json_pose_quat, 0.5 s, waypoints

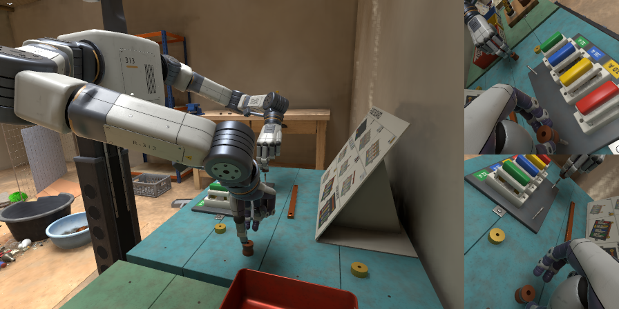R 572 -247 854, 1 0 -100, -2 100 0, 34, tips 15 22 124, 24 71 125, 6 72 125, -10 40 66, -21 39 59. L 511 113 884, 0 0 -100, -3 100 0, 15, tips 15 -31 124, 24 -61 126, 7 -61 125, -10 -41 57, -22 -41 52. Base. Camera 734 -684 1138, -38 89 -25, 92 38 -5
{"right": {"position": [0.572, -0.247, 0.854], "rotation": [0.004, -0.012, 1.000, 0.002], "gripper": 0.034, "thumb": [0.015, 0.022, 0.124], "index": [0.024, 0.071, 0.125], "middle": [0.006, 0.072, 0.125], "ring": [-0.010, 0.040, 0.066], "little": [-0.021, 0.039, 0.059]}, "left": {"position": [0.511, 0.113, 0.884], "rotation": [0.000, 0.014, -1.000, 0.000], "gripper": 0.015, "thumb": [0.015, -0.031, 0.124], "index": [0.024, -0.061, 0.126], "middle": [0.007, -0.061, 0.125], "ring": [-0.010, -0.041, 0.057], "little": [-0.022, -0.041, 0.052]}, "base": [0.000, 0.000, 0.000]}

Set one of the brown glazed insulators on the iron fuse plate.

{"right": {"position": [0.572, -0.247, 0.826], "rotation": [-0.001, -0.013, 1.000, 0.001], "index": [0.024, 0.072, 0.125], "little": [-0.022, 0.039, 0.059]}, "left": {"position": [0.511, 0.114, 0.872], "rotation": [0.023, 0.014, -1.000, 0.009], "gripper": 0.000, "thumb": [0.017, -0.048, 0.119], "index": [0.022, -0.050, 0.123], "middle": [0.006, -0.054, 0.122], "ring": [-0.011, -0.042, 0.057], "little": [-0.021, -0.041, 0.051]}}
